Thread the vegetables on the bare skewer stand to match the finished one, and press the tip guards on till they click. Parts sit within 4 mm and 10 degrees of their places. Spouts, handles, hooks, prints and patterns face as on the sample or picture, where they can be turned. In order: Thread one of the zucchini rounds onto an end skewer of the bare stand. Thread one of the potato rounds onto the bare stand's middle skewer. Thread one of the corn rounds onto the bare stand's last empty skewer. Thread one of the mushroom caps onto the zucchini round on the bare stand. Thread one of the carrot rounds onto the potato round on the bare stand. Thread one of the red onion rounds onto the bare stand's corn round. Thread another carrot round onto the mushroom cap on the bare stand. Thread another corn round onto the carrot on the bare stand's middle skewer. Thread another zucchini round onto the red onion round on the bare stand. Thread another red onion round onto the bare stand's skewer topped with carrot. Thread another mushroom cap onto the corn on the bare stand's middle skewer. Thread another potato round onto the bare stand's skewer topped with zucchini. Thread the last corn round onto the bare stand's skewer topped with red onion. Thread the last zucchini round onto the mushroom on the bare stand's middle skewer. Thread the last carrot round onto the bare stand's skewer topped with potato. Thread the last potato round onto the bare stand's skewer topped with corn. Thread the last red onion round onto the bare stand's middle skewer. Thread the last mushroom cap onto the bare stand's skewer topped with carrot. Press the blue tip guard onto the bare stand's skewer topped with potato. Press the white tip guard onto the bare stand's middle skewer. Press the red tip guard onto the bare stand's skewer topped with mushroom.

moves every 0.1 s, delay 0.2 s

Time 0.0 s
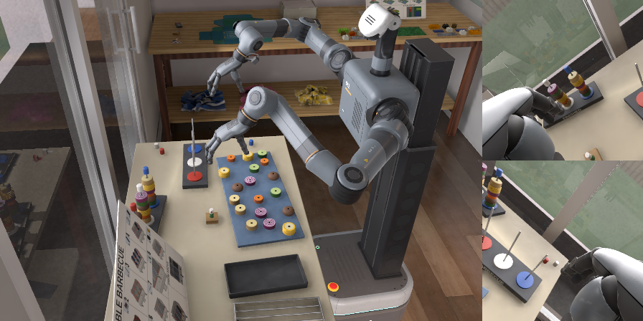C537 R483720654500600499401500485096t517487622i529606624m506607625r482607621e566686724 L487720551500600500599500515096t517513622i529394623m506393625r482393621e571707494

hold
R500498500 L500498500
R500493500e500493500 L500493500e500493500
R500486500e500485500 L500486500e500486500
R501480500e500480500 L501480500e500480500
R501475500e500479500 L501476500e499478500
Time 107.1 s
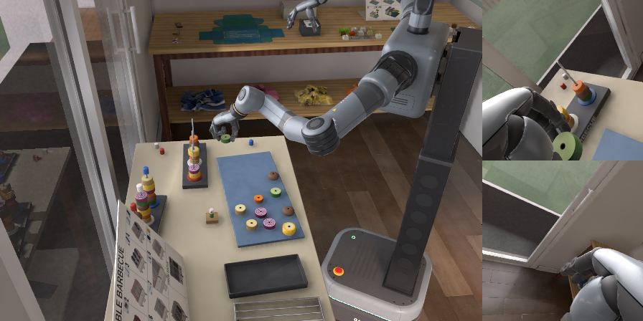C537 R563685728500600499412500547096t517487622i529606623m506607625r482607621e672651734 L481743609501600500593499463033t517479623i526429625m506429624r487458559e554686523

L458481477e490486507
L462482479
L468485481
L477493486
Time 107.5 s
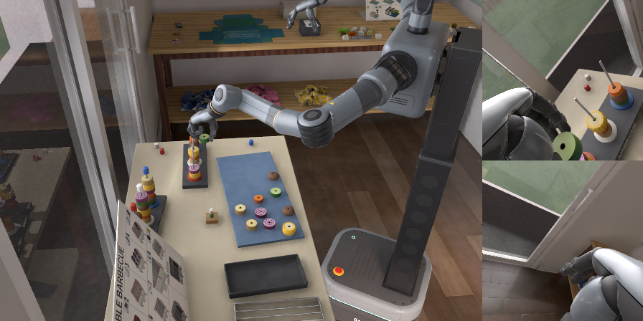C537 R563685728500600499412500547096t517487622i529606623m506607625r482607621e672651734 L462735599501600500593499463033t517479623i526429625m506429624r487458559e550681525

L487501492
L495505497
hold
hold
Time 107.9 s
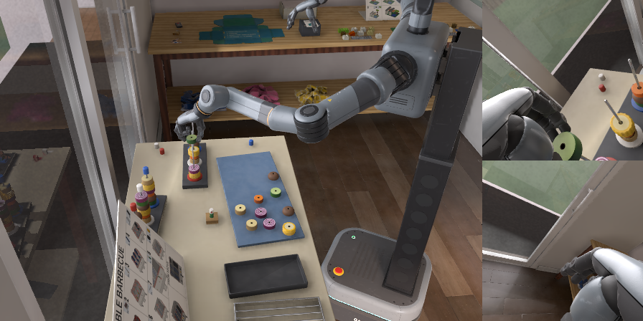C537 R563685728500600499412500547096t517487622i529606623m506607625r482607621e672651734 L454734594501600500593499463033t517479623i526429625m506429624r487458559e547679529

hold
hold
L500504500
L501508500
L501509500
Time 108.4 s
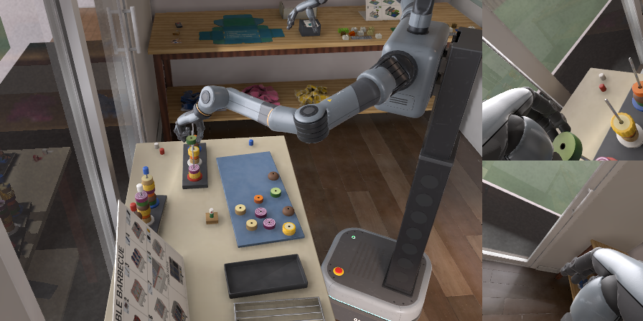C537 R563685728500600499412500547096t517487622i529606623m506607625r482607621e672651734 L453734594501600500593499463033t517479623i526429625m506429624r487458559e547680529

L500507500
L500505500
L501505500
hold
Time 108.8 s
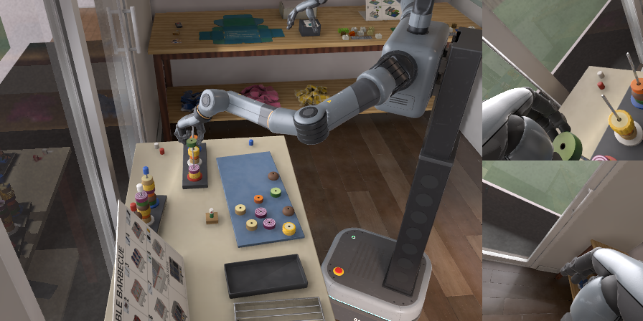C537 R563685728500600499412500547096t517487622i529606623m506607625r482607621e672651734 L454737594501600500593499463033t517479623i526429625m506429624r487458559e547681529

hold
hold
L500501500t500497500i500501500m500501500
L500500500t500499500i500500501m500500501
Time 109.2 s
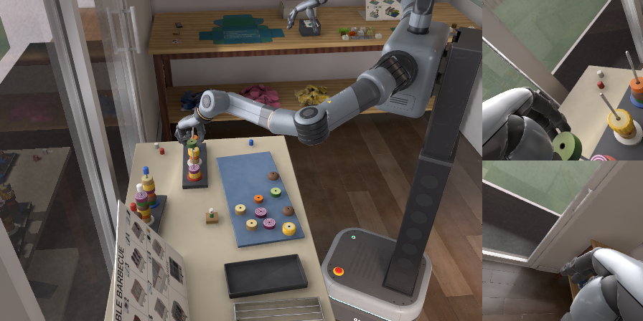C537 R563685728500600499412500547096t517487622i529606623m506607625r482607621e672651734 L454738594501600500593500463033t517479623i526429625m506429624r487458559e548681529

Lt500501500i500499500m500499500
L500499500t500502500i500498500m500498500
L500495500t500503500i500498499m500498499
L500489500t500503500i500497500m500497500
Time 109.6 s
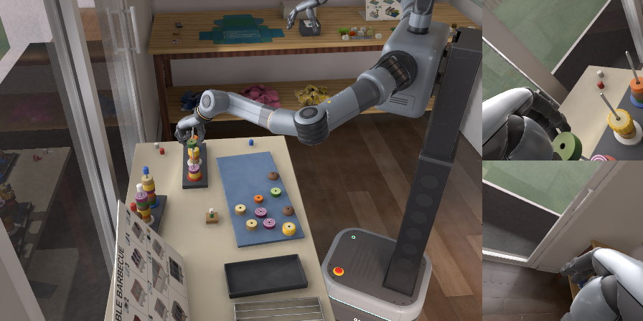C537 R563685728500600499412500547096t517487622i529606623m506607625r482607621e672651734 L454738594501600500593499463035t517480623i526428625m506428625r487458559e548681529

L500484501i500496500m500496500r500500501
L500483501t500497500i500503500m500502500r500501508
L500489501t500490500i499510500m500509500
Lt500488500i499513500m500512500
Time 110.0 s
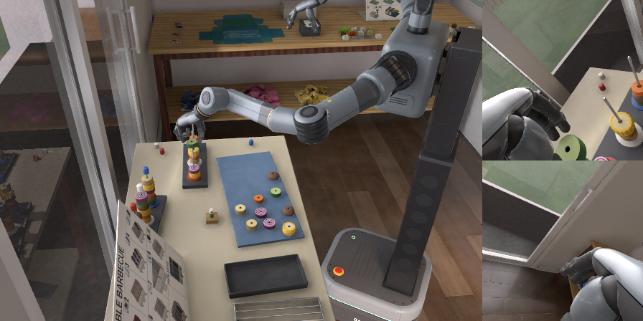C537 R563685728500600499412500547096t517487622i529606623m506607625r482607621e672651734 L454734594501600500593499463041t517483623i526425625m506425624r487458559e547680529

L500501500t500489500i499506500m500510500
Lt500497500i500505499m500505500
L500502500t500498500i500503500m500503500
L500502500t500501500i500501500m500501500
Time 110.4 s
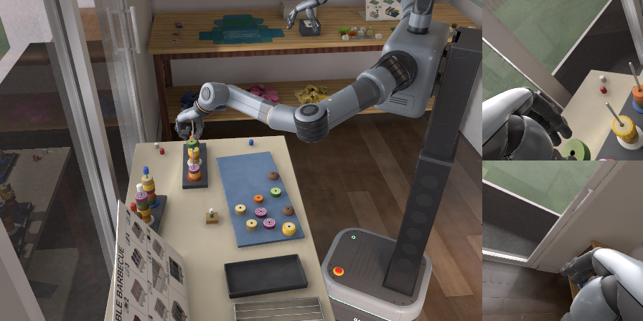C537 R563685728500600499412500547096t517487622i529606623m506607625r482607621e672651734 L454731594501600500593499463019t517472623i525436625m506436624r487459567e547679529

Lt501497499i500502499m500502499r500500498
L500501500t500499500i500501500m500501500r500501500
L500502500i500501500
L500502500t500496500i500502500m500502500r500500498
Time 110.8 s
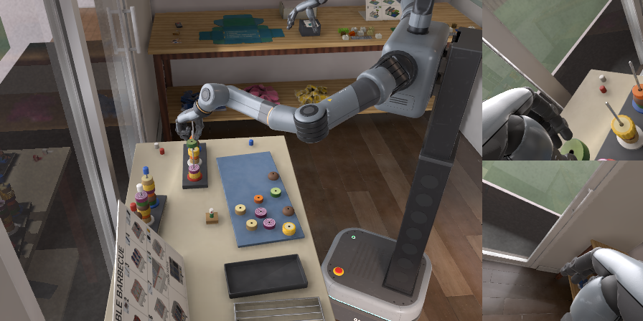C537 R563685728500600499412500547096t517487622i529606623m506607625r482607621e672651734 L454732594501600500593499463015t517470623i525438624m506438624r487459567e547679529

L501504500t500495499i500503499m500502499r500500497
L501508500t500500501i500499500m500499500r500500501
L500515500t500501501r500500502
L500521499t500502501
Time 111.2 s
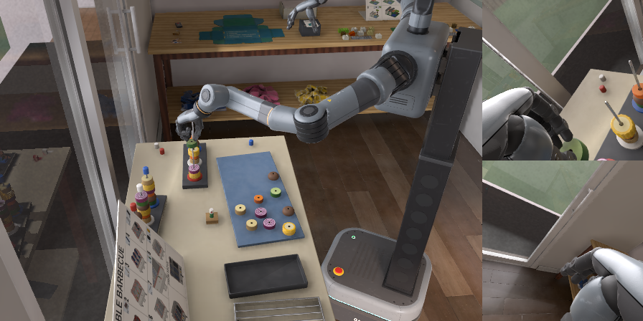C537 R563685728500600499412500547096t517487622i529606623m506607625r482607621e672651734 L454733594501600500593499463010t517467623i525440624m506440624r487460565e547680529

L500528499t500502500m500497501
L500530499t500502500i500498501
L500530499m500498501
L500530499t500502501i500498501
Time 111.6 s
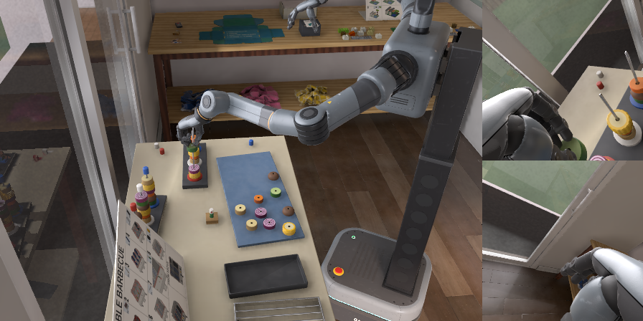C537 R563685728499600499412500547096t517487622i529606623m506607625r482607621e672651734 L454740594500600500593500463011t517467623i525439624m506440624r487460567e548683530

L501530499m500498502
L501529499
L500526499t500502500e500508506
L500523499t500502500e500506505
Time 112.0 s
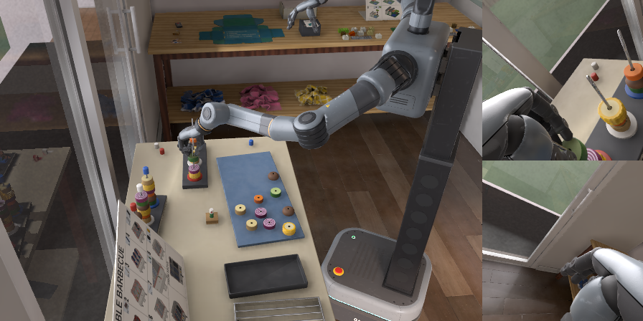C537 R563685728499600499412500547096t517487622i529606623m506607625r482607621e672651734 L454751594500600500593500463013t517468624i525438625m506438624r487460567e548688532

L500517499
L501512500i500499500m500499500
hold
hold
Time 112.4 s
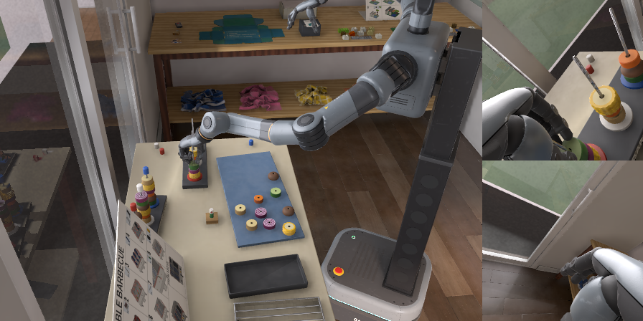C537 R563685728500600499412500547096t517487622i529606623m506607625r482607621e672651734 L453758594500600500593500463014t517469624i525438625m506438625r487460567e548690534

hold
L500499499t500503500i500497500m500498500
L500489499t500504500i500496500m500496500
L500472500t500509500i501491500m500492500
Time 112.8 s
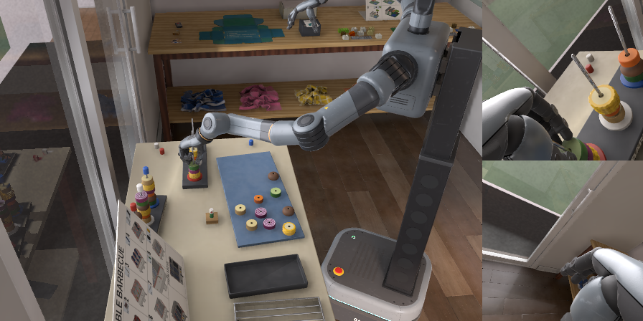C537 R563685728499600499412500547096t517487622i529606623m506607625r482607621e672651734 L454759594500600500593500463015t517469624i525438625m506437625r487460567e548691535

L501458501t500512500i501488500m500488500
L501452500t500512500i501488500m500488500
L500452500
L500459500
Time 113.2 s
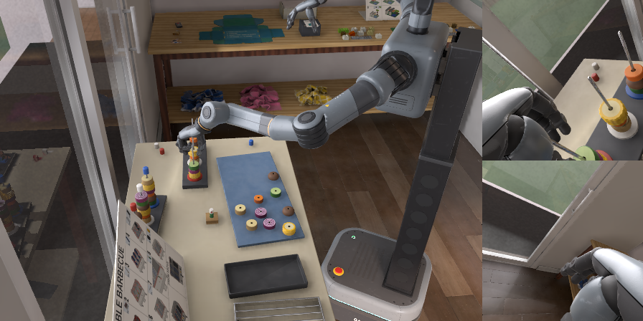C537 R563685728500600499412500547096t517487622i529606623m506607625r482607621e672651734 L454746594500600500593500463035t517479624i526427625m506427625r487460567e548686531

L500467500
L500477499
L500486499e499491498
L500493500
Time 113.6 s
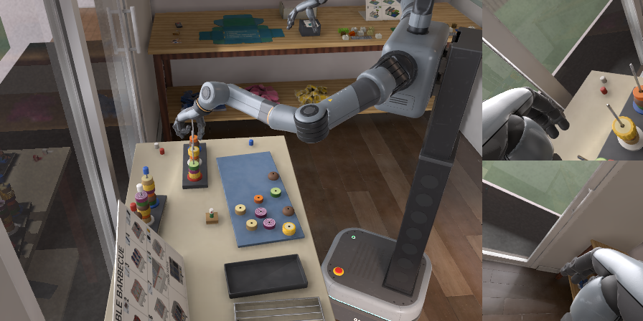C537 R563685728500600499412500547096t517487622i529606623m506607625r482607621e672651734 L454729594500600500593500463046t517485624i526422625m506422625r487460567e547679528

hold
hold
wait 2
Le501506501
Le502516504
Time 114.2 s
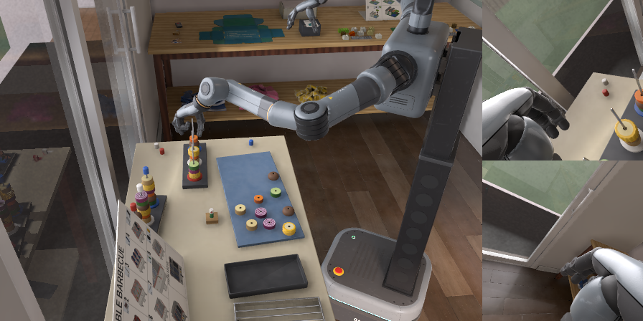C537 R563685728500600499412500547096t517487622i529606623m506607625r482607621e672651734 L454727594501600500593499463046t517485624i526422625m506422625r487460567e547677528

Le503524507
L500501500e504527509
Le504527512
Le504527514
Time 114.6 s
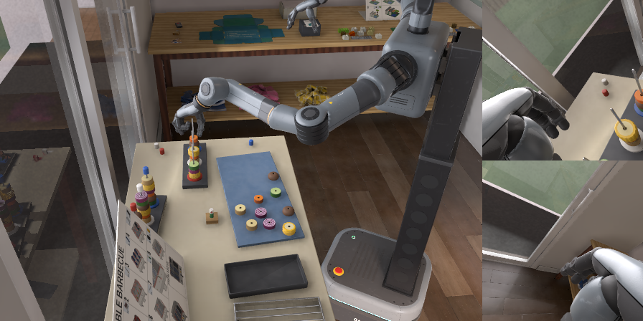C537 R563685728500600499412500547096t517487622i529606623m506607625r482607621e672651734 L454726594501600500593499463046t517485624i526422625m506422625r487460567e548683530

L501501500e504526516
L501501500e503520514
hold
hold
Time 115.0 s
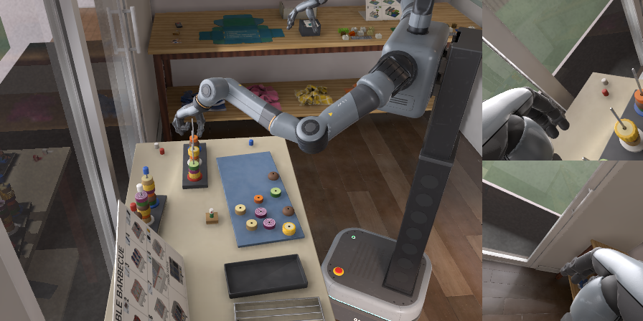C537 R563685728500600499412500547096t517487622i529606623m506607625r482607621e672651734 L454727594501600500593499463046t517485624i526422625m506422625r487460567e550694535

hold
L503502493
L508504484
L515508473500498500500
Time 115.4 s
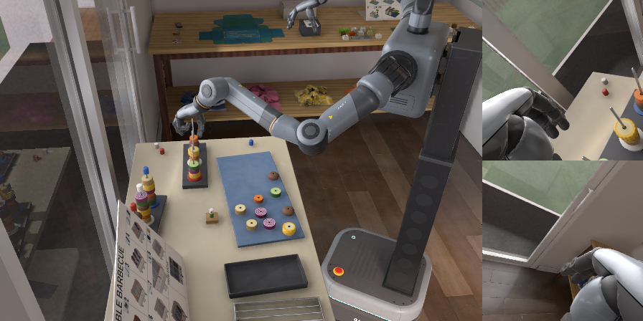C537 R563685728500600499412500547096t517487622i529606623m506607625r482607621e672651734 L454727594501600500593499463046t517485624i526422625m506422625r487460567e550697537

L522512464500497500500
L529515462500497499500
L532517465500496499500
L534518468500496500500
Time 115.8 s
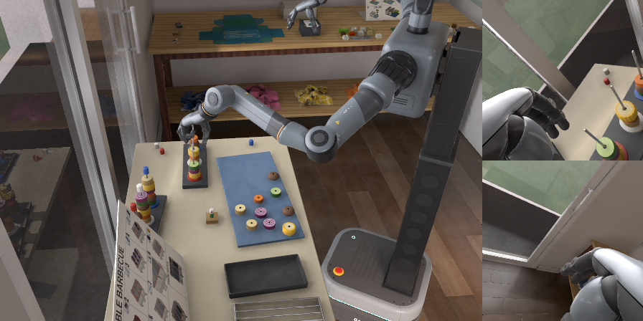C537 R563685728500600499412500547096t517487622i529606623m506607625r482607621e672651734 L460730583500600500594500465046t517485624i526422625m506422625r487460567e558699527

L536519470500496500500
L537520470500496499500
L537520471500496499500
L538520473500496499500
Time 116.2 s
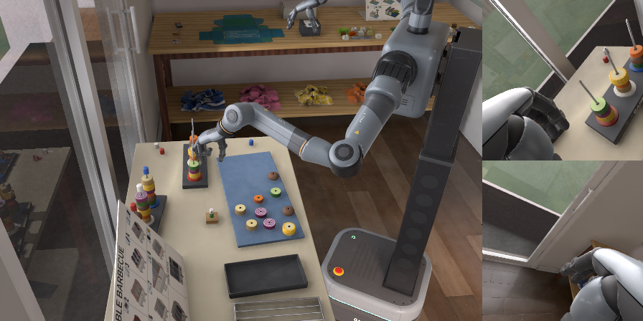C537 R563685728500600499412500547096t517487622i529606623m506607625r482607621e672651734 L474738568500600501596500471046t517485624i526422625m506422625r487460567e574701513

L539520474500496500500
L539521476500496500500
L540522477500496499500
L540522479499497499500
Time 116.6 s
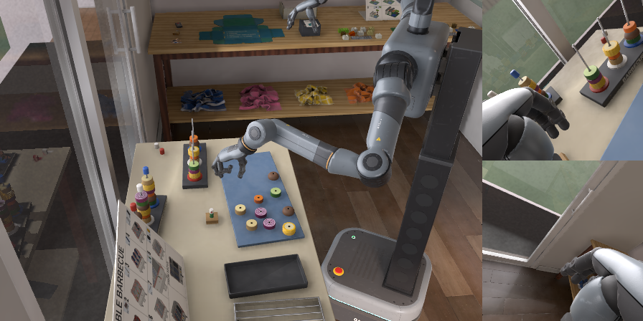C537 R563685727500600499412500547096t517487622i529606623m506607625r482607621e672651734 L491747556500600501597500477046t517485624i526422625m506422625r487460567e593703505

L538523481499497500500
L531524484500497500500
L522524489500497499500
L512520495
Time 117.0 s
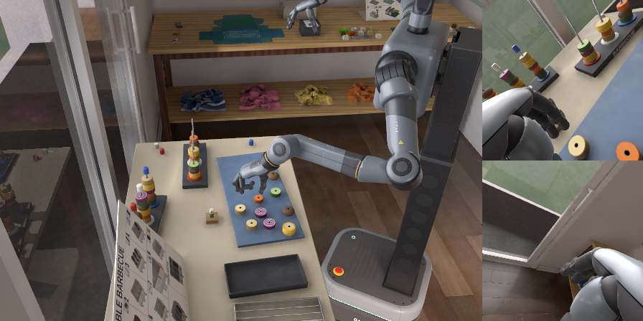C537 R563685728500600499412500547096t517487622i529606623m506607625r482607621e672651734 L508756546500600501599500483046t517485624i526422625m506422625r487460567e613704502

L503514498
L500507500
hold
hold
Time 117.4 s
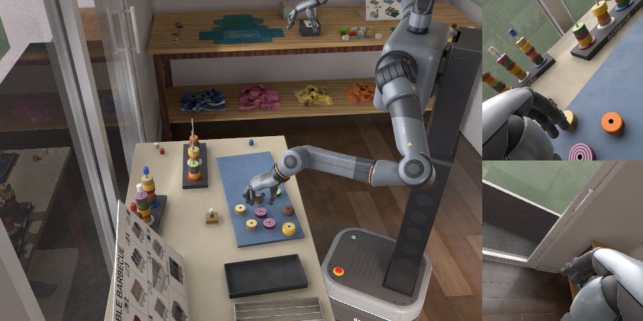C537 R563685728500600499412500547096t517487622i529606623m506607625r482607621e672651734 L514764543501600501599499486046t517485624i526422625m506422625r487460567e620705504

hold
L500500500
L500505499
L500514498500500501500
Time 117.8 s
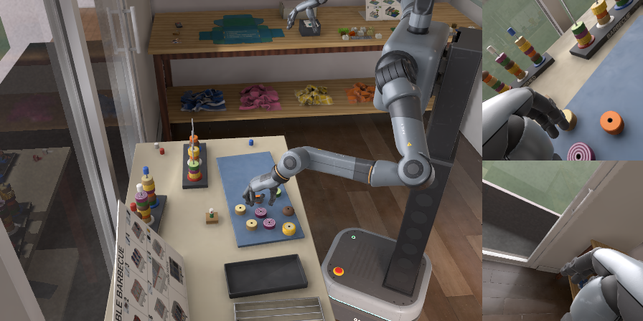C537 R563685728500600499412500547096t517487622i529606623m506607625r482607621e672651734 L514765543501600501599499485046t517485624i526422625m506422625r487460567e620705504

L500520498
L500521500
L500517500t500494500i500505500m500506500
L500512500
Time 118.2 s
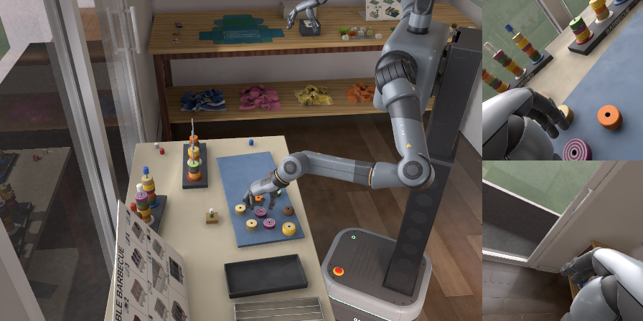C537 R563685728500600499412500547096t517487622i529606623m506607625r482607621e672651734 L514770543500600501599500485046t517485624i526422625m506422625r487460567e620707506

L500507500t500494500i500505500m500506500
Lt500495500i499505500m500506500
Lt501500500i500501500m500501500
Lt501496499i500502499m500502498r500500499
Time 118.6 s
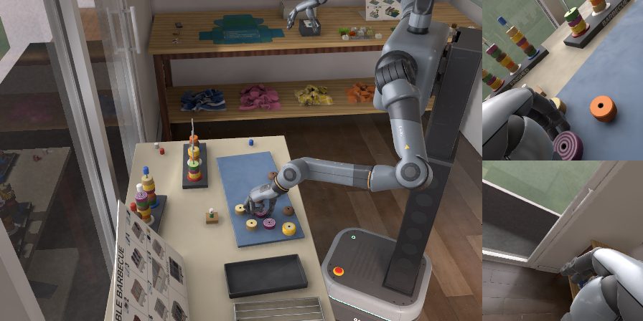C537 R563685728500600499412500547096t517487622i529606623m506607625r482607621e672651734 L514776543500600501599500485037t517480624i526426625m506427625r487460567e620710507

Lt501492498i500503499m500503498r500500497
hold
Lt500493499r500500497
L500495500r500500497
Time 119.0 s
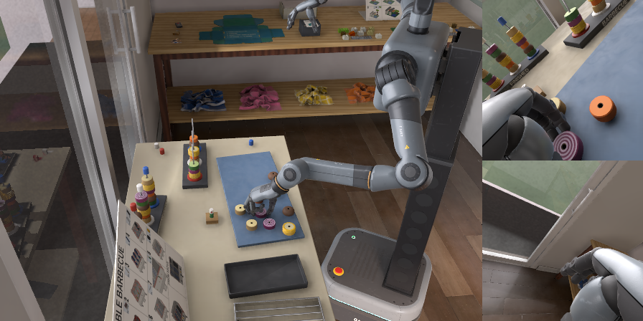C537 R563685728500600499412500547096t517487622i529606623m506607625r482607621e672651734 L514776543500600501599500485035t517479623i526427624m506428624r487460566e620710507

L500487500i500504500r500500497
L497474504r500500497
L492463512e489491492
L485459522500499500500r500499497e478495495
